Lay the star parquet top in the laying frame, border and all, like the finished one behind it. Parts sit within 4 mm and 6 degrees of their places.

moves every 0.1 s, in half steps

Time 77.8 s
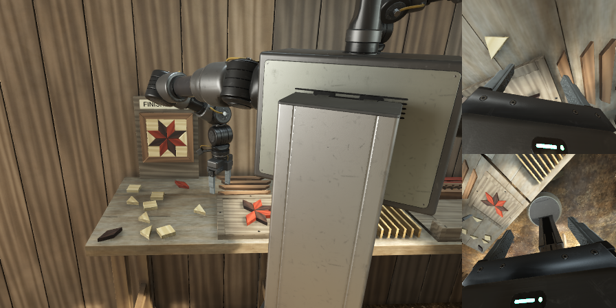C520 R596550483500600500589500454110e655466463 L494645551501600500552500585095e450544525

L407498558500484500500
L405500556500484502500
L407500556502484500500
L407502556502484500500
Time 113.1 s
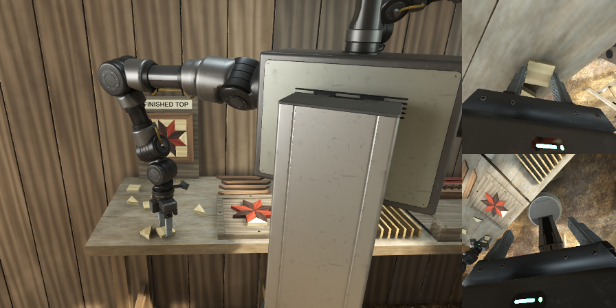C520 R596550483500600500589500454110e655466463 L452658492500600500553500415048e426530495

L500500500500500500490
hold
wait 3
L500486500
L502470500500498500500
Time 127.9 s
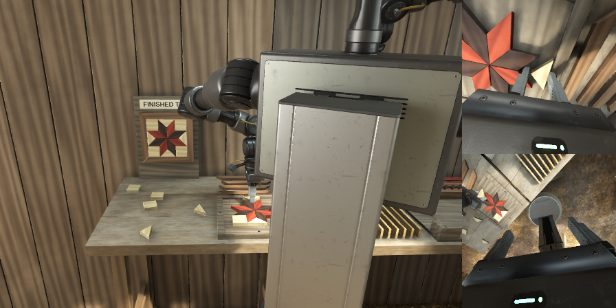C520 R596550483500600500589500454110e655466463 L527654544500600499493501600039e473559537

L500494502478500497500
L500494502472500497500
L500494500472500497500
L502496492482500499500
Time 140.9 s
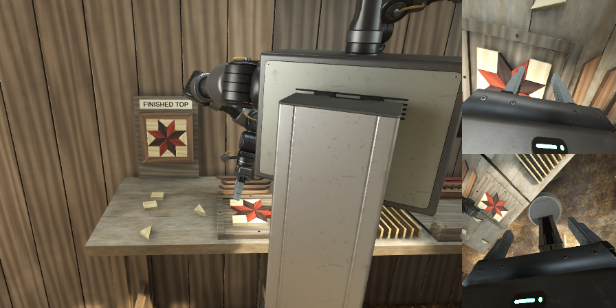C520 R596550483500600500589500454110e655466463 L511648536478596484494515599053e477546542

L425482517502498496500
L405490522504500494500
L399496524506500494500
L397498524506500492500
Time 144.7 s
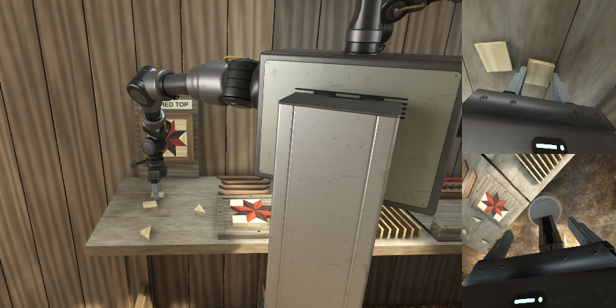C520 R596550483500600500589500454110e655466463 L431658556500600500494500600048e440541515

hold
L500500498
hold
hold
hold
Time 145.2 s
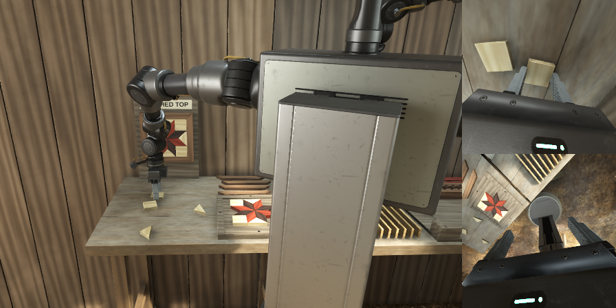C520 R596550483500600500589500454110e655466463 L432658556500600500494500600048e440541515

hold
hold
L500486500
L502470500
L510450494
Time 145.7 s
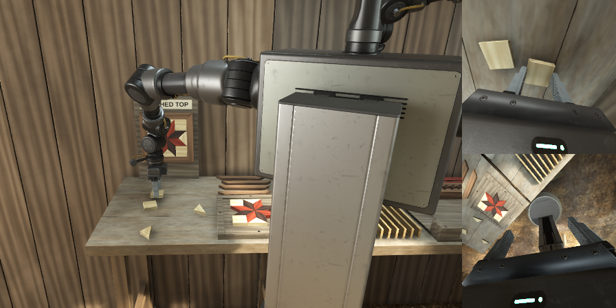C520 R596550483500600500589500454110e655466463 L432655556500600500494500600048e438539514

L524440489
L551444476
L578458465
L596474458
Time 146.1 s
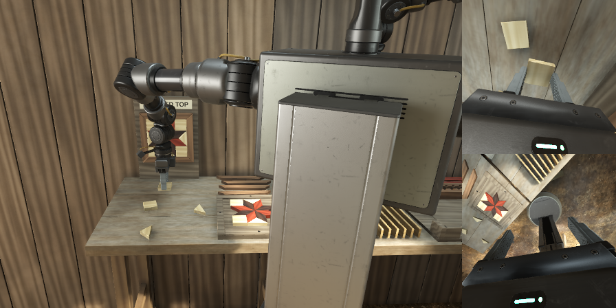C520 R596550482500600500589500454110e655466463 L443645551500600501494499600048e433534506

L602488454
L604498454
L608500453
L606500453
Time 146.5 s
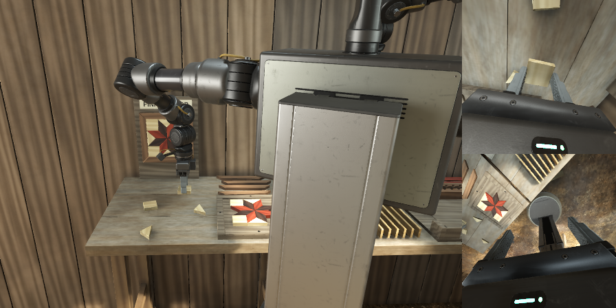C520 R596550483500600500589500454110e655466463 L464644541500600501494499600048e432534506

L604500452
L606500453
L604500454e540512554
L606500455e549514562
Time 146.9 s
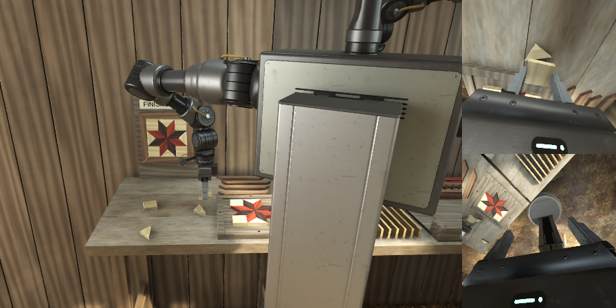C520 R596550483500600500589500454110e655466463 L485644531500600501494499600048e438536514

L606498455
L604500452
L606500453
L606500453
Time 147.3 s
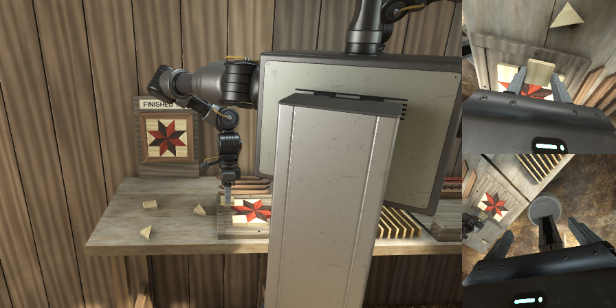C520 R596550483500600500589500454110e655466463 L506644522500600501494499600048e452541528

L606500455
L606500455
L604502452e647528566
L604506452e656528557
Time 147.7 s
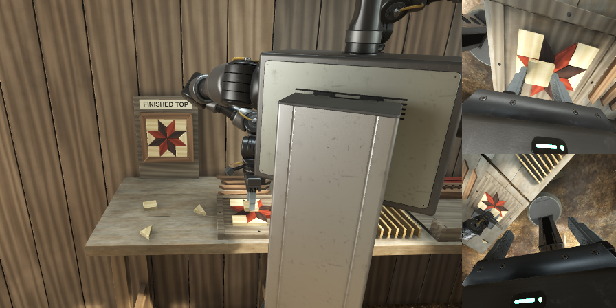C520 R596550483500600500589500454110e655466463 L527644512500600500495500600048e477548542

L600508456
L586510460
L571510469
L545508480
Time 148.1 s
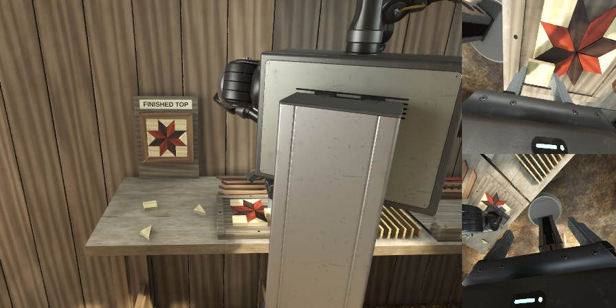C520 R596550483500600500589500454110e655466463 L544646505500600500494500600048e505554547

L523506489
hold
hold
L500500500
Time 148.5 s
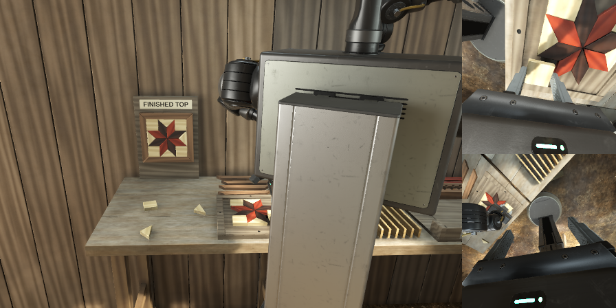C520 R596550483500600500589500454110e655466463 L545647504500600500494500600048e509555547

hold
hold
L500512498500498502500
L498524498
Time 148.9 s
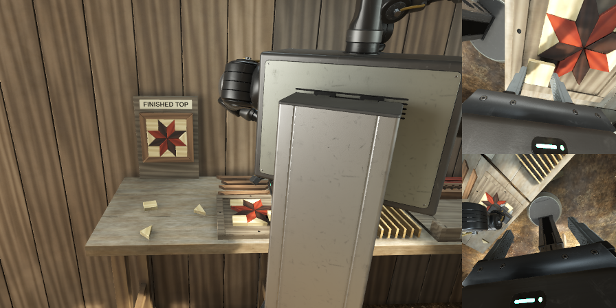C520 R596550483500600500589500454110e655466463 L545649504499600500494500600048e509556547

L498532498
L500532500
L498524500
L498514500500500500510
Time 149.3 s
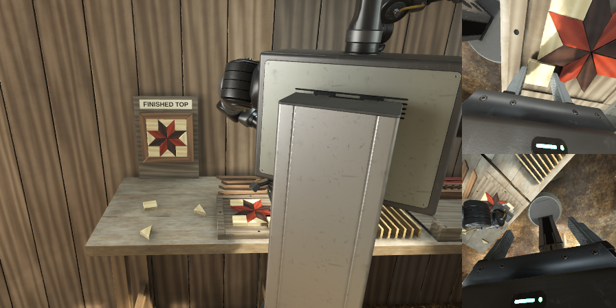C520 R596550483500600500589500454110e655466463 L545654504499600500493500600048e508560546

L498506500500500500505
hold
hold
hold
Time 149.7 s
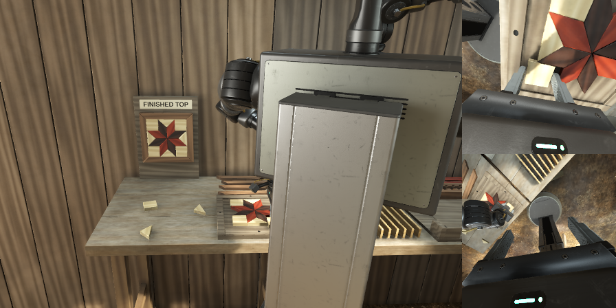C520 R596550483500600500589500454110e655466463 L545655504499600500493500600053e507561545

L500498500508500500500
L500494500516500501500
L500492498520500501500
L502492500520500501500e582496498
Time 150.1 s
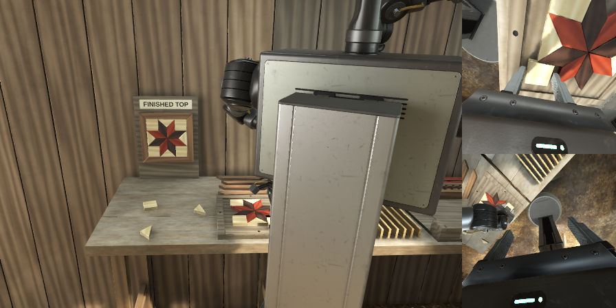C520 R596550483500600500589500454110e655466463 L545654503499599510493490599053e514562545

L500496506514500501500e564484503
L499498514
L497500520
L497500518
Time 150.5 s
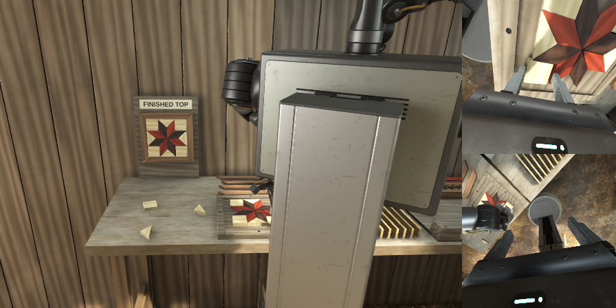C520 R596550483500600500589500454110e655466463 L545653506499599515493485599053e520559546

L497500512
L500500508
hold
hold
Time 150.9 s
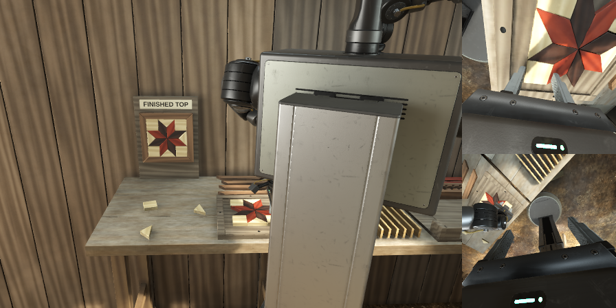C520 R596550483500600500589500454110e655466463 L545653508499599515493485599053e518558546

hold
hold
L500488496
L498474494
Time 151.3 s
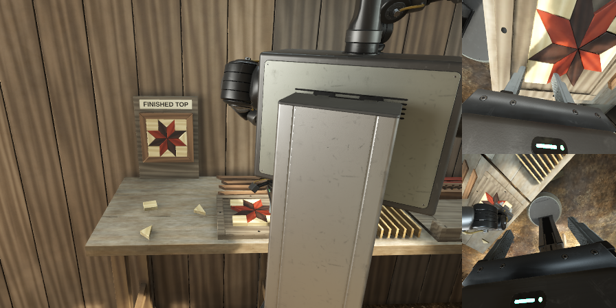C520 R596550483500600500589500454110e655466463 L545652507499599515493485599053e518558546

L490468498502496502500
L474470505500490502493
L443474514500478500500
L413480518498466500500e396470505
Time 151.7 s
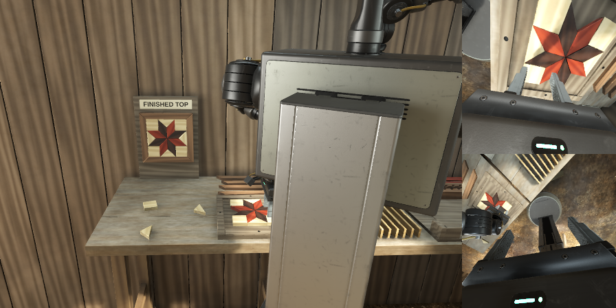C520 R597550482500600500589500454110e655466463 L537646509497599515483485597046e515553548

L393490517498458500500e360474496
L387496515498456498500e333478477
L384498509496454498500
L386498505496454498500e305486427
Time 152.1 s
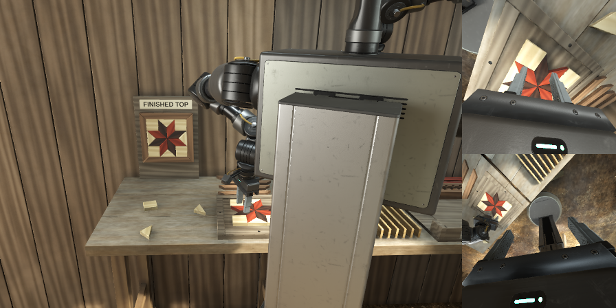C520 R596550483500600500589500454110e655466463 L514645512494599511454488588046e483548544

L388498501496454498500e314480410
L388500495496454496500e332468395
L386500491496452496500
L388500487496454496500
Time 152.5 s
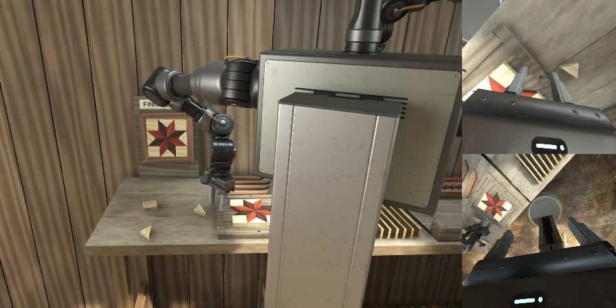C520 R596550483500600500589500454110e655466463 L492645512494600506428491569046e449543525

L391498481496454496500
L391498475496454494500
L393498471496454494500
L393500465498454494500
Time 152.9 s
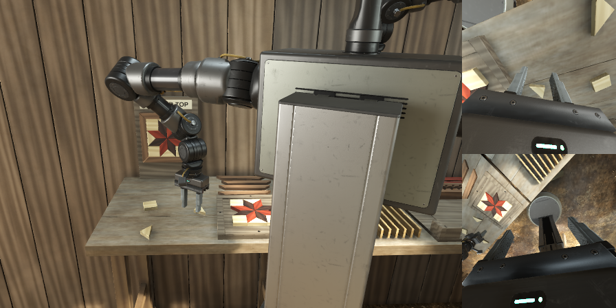C520 R596550483500600500589500454110e655466463 L470645507496600501409496542046e429533500

L396502459498454496500e455460386
L396504455498454496500
L398508452500454496500
L400514448500456498500
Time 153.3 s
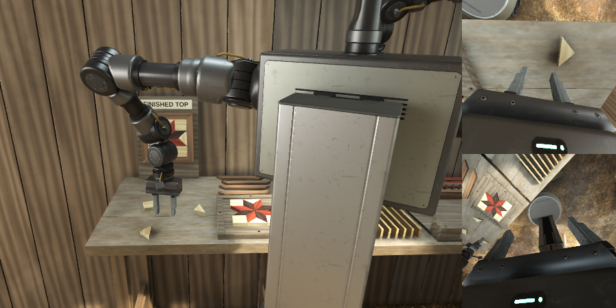C520 R596550483500600500589500454110e655466463 L448646498499600500401499511046e421525479

L414518452500462498500e489488437
L432520461500470498500e492496452
L457516474500482500500e497504478
L477512485500490502500
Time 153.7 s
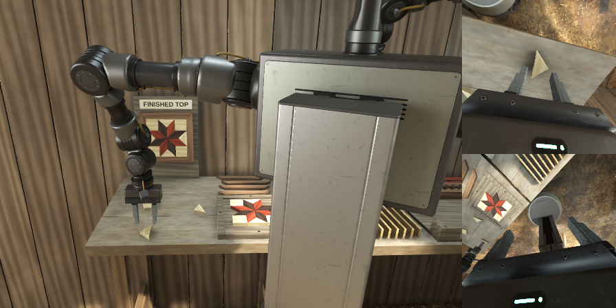C520 R596550482500600500589500454110e655467463 L436650491500600500400500493046e419524470

hold
L500502498
L502500498500500500500
hold
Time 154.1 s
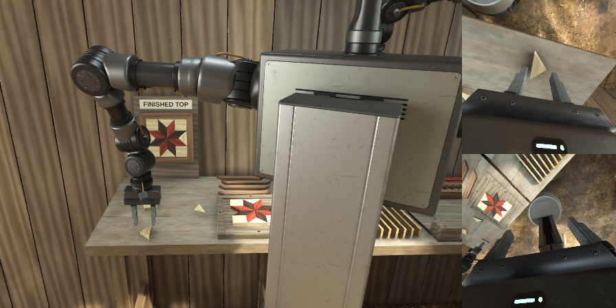C520 R596550483500600500589500454110e655467463 L435650491499600500400499492046e419524470

L500500500
hold
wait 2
L500510500
L500520502
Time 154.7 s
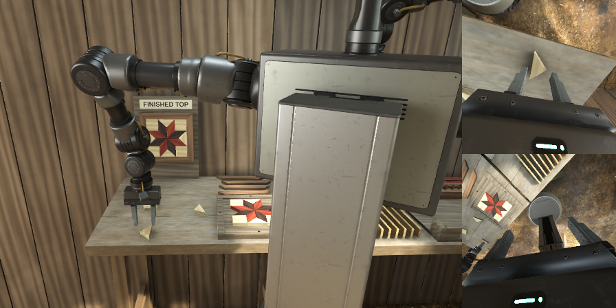C520 R596550483500600500589500454110e655466463 L435651490499600500400499492046e419524470

L498530504
L498532504e506516540
L500528502e506512540
L500518500e507508532
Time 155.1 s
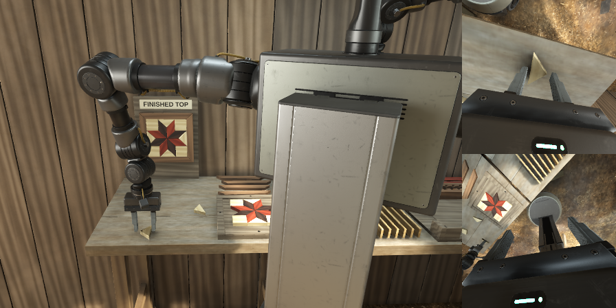C520 R596550483500600500589500454110e655466463 L435657491500600500400500492046e420528477

Le503502516
L500502498
hold
L500500500500500498460
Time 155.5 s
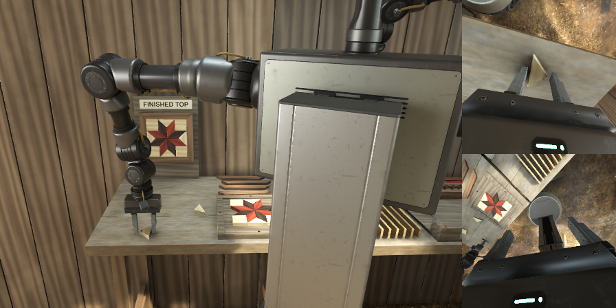C520 R596550483500600500589500454110e655466463 L435658491499600500400499492046e421528480

L500498500500500498460
L500498500500500500460
L502500498500500500460
L502500500500500500490
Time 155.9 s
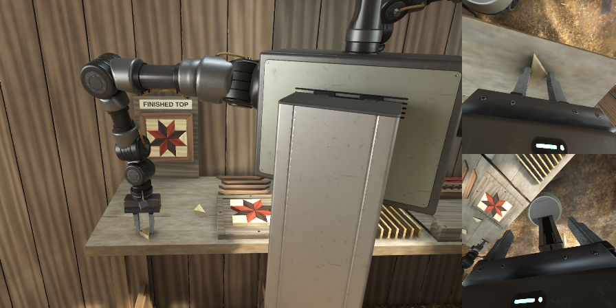C520 R596550483500600500589500454110e655466463 L435658491500600500400500492034e421528479

L500500500500500500490
L500500500500500500490
hold
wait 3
Re500502500 L500486500e500488496
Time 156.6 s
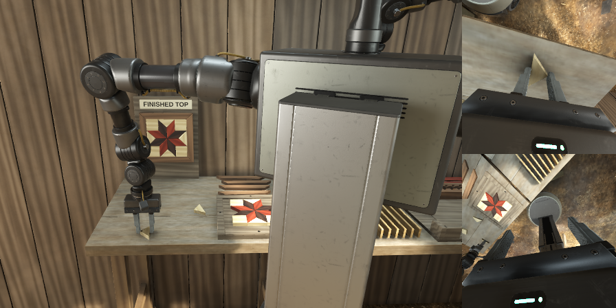C520 R596550483500600500589500454110e655466463 L435658491500600500400500492034e421528479

L500470500e498474490
L506452502500506500500e497462476
L514442505500516500500e495458466
L526446509500532500500e497466472
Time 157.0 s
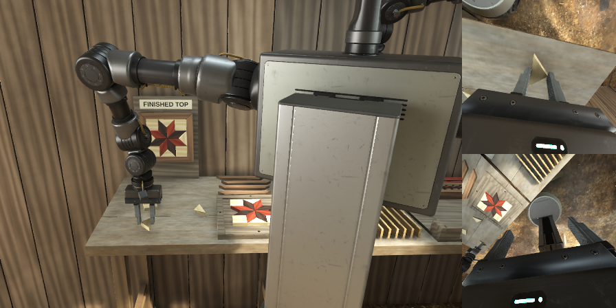C520 R596550483500600500589500454110e655467463 L437648492500600500400500499034e420522475

L535456514502546500500e500476490
L545476520500558500500e503496514
L549488522500564500500e505504526
L551496524500566500500e505512530
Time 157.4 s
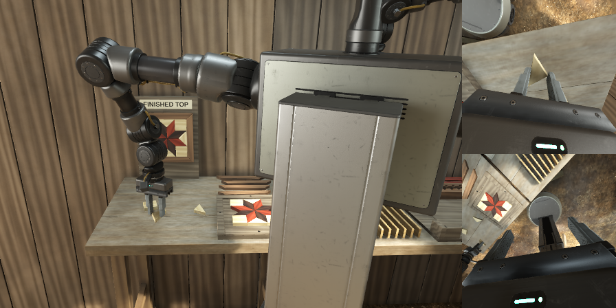C520 R596550483500600500589500454110e655467463 L446644495500600500408500539034e421519476

L551500522500564500500
L551500522500564500500
L551500518500566500500
L549498520500564500500
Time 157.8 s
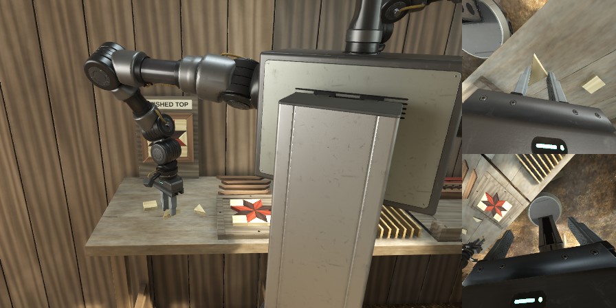C520 R596550483500600500589500454110e655466463 L456644499500600500434500576034e422522483

L551500522500564500500
L551500522500564500500
L551500522500566500500
L551500522500566500500
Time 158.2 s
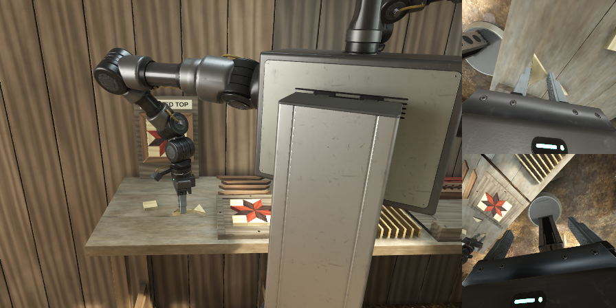C520 R596550483500600500589500454110e655466463 L466644504500600500474500597034e425527492

L551500520500564500500
L551500520500564500500
L551500522500564500500
L551500522500566500500
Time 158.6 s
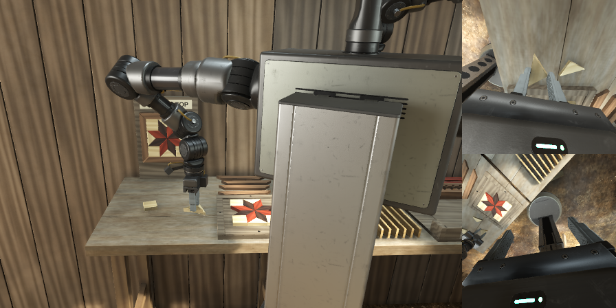C520 R596550483500600500589500454110e655466463 L476644508500600500519500598034e429532500

L551498522500564500500
L551498522502564500500
L549500522502564500500
L549500522500566500500
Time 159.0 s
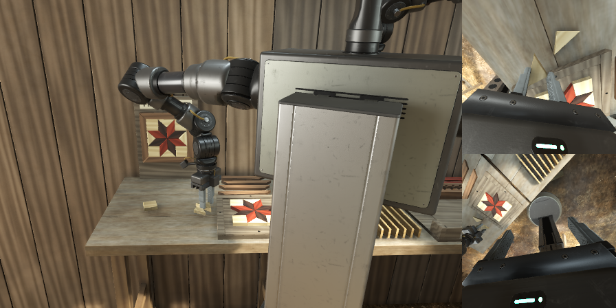C520 R596550483500600500589500454110e655466463 L487644512500600500561500579034e435538509

L551500520500566500500e542520552
L551500522500564500500e542516552
L551500522500564500500
L549504520500564500500
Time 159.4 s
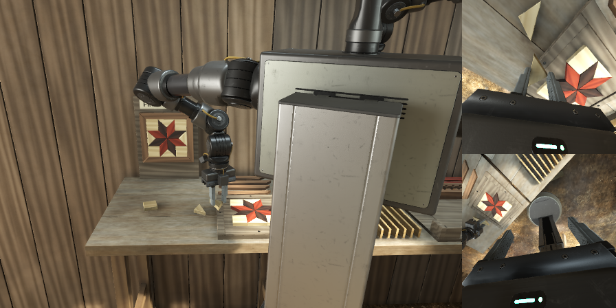C520 R596550483500600500589500454110e655466463 L497644517500600500590500544034e443542519

L547508520500562500500
L541512518500552500500
L533512513500544500500
L522510509500528500500
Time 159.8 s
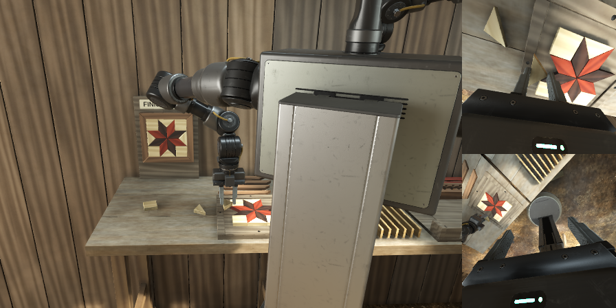C520 R596550483500600500589500454110e655467463 L505646520500600500599500510034e451546526

L512506505500514500500
hold
hold
L500500500502500500500
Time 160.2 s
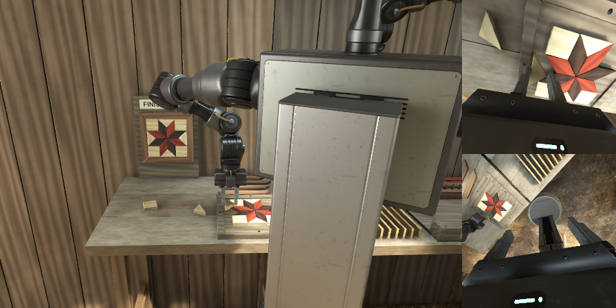C520 R596550483500600500589500454110e655467463 L506647520500600500600500507034e453546527

hold
L500500500500500500500
hold
hold
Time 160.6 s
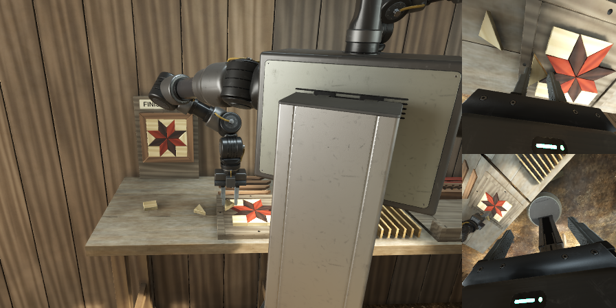C520 R596550483500600500589500454110e655467463 L506647520500600500600500507034e453547527

L500510498
L500522496
L500532496
L500532496
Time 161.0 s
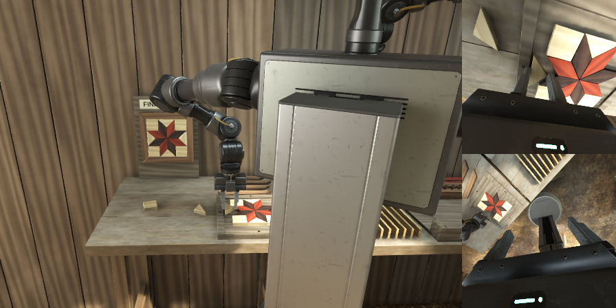C520 R596550483500600500589500454110e655467463 L505652520500600500600500507034e453549527

L500524498500502500500
L500514498500502500510
L500506500500500500505
hold
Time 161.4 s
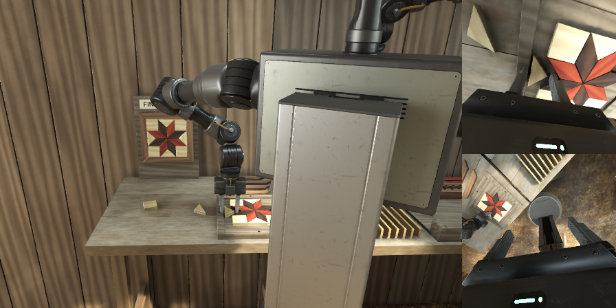C520 R596550483500600500589500454110e655467463 L505654520500600500600500506040e454551527

hold
L500500500500500498500
L500498500501500488500
L500496498501500478500
